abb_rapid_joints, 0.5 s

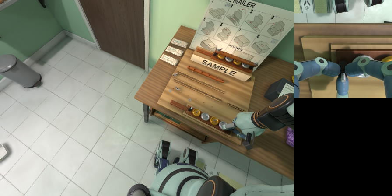R joints 23 0 141 9 29 -79, 243 -114 58, -1 0 -100, 67 75 0, 10, tips 0 -13 132, 11 6 132, -12 6 132. Torso joints 169. Base. Camera 37 228 615, 39 12 -91, 29 -96 0
MoveAbsJ [23.4,0.5,140.9,8.7,29.1,-78.8], vmax, fine, tool0;
g_MoveTo 9.8;
Set_thumb [0.0,-13.3,131.6];
Set_index [10.7,6.1,132.0];
Set_middle [-11.7,5.9,132.4];
Set_torso [168.8];
Set_base [0.0,0.0,0.0];

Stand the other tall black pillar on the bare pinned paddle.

MoveAbsJ [23.3,0.8,141.0,8.9,28.6,-79.0], vmax, fine, tool0;
g_MoveTo 17.0;
Set_thumb [0.0,-16.1,131.8];
Set_index [13.5,7.6,132.2];
Set_middle [-14.5,7.1,132.6];
